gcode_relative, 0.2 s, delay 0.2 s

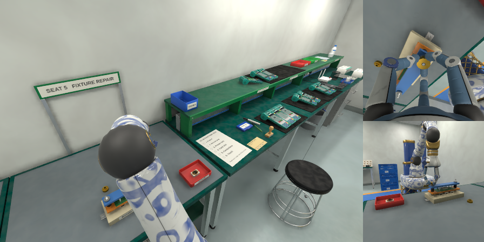R 510 -66 108, 1 0 -100, -100 -3 -1, 21, tips 0 -18 145, 17 3 145, -18 12 145. Base. Camera 13 98 723, 68 -49 -54, -58 -81 0

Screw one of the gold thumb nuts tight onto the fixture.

G91 G1 X-0.1 Y0.2 Z1.2 A-0.2 B0.1 C0.1 S20.1
M100 (thumb) -0.5 -11.7 5.2
M100 (index) 18.9 -2.0 8.1
M100 (middle) -13.0 16.9 9.1
